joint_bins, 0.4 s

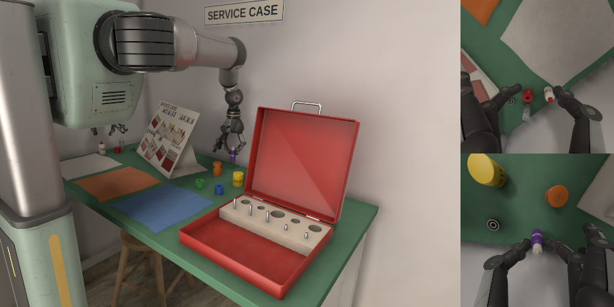R joints 91 -5 -120 46 -67 20 42, 649 -22 100, 1 0 -100, -22 98 0, 17, tips 0 -18 145, 23 79 145, 0 16 146, -23 79 145. L joints 117 91 -127 105 -81 -4 54, 368 548 136, -1 1 -100, -65 76 1, 52, tips 0 36 145, 23 -103 129, 0 -34 146, -23 -103 129. Torso joints 772. Base. Camera -305 -747 481, 75 58 -31, 62 -78 2

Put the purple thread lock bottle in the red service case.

145 179 149 226 123 96 167 4 128 128 128 128 127 129 128 128 128 128 127 129 128 128 128 127 129 128 127 105 128 128 128 128 128 128 128 128 128 128 128 128 128 128 128 128
